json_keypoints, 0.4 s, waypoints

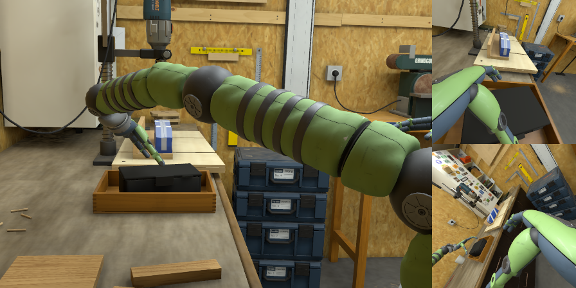R 647 -31 215, -15 96 -24, 99 15 -4, 118, tips 15 -28 141, 23 110 144, 6 110 144. L 743 629 116, 9 -61 -79, -97 -22 6, 118, tips 15 46 130, 24 -128 132, 6 -128 132. Camera -519 593 413, 98 -10 -19, -9 -100 3
{"right": {"points": [665.3, -146.3, 243.8, 578.6, -41.3, 218.2, 715.1, -20.9, 212.7], "thumb": [15.1, -27.7, 140.8], "index": [23.2, 110.2, 143.8], "middle": [6.2, 110.4, 143.8]}, "left": {"points": [731.8, 702.0, 210.8, 675.6, 613.5, 120.4, 809.9, 644.5, 112.0], "thumb": [15.1, 45.7, 130.0], "index": [23.6, -128.1, 132.5], "middle": [6.0, -128.1, 132.0]}}

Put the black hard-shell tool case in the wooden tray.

{"right": {"points": [665.2, -146.3, 243.7, 578.6, -41.3, 218.1, 715.1, -20.8, 212.9]}, "left": {"points": [688.8, 690.0, 278.9, 632.6, 601.3, 188.7, 767.0, 632.2, 180.4], "thumb": [15.1, 46.3, 129.3], "index": [23.5, -128.3, 132.3], "middle": [5.9, -128.3, 131.9]}}
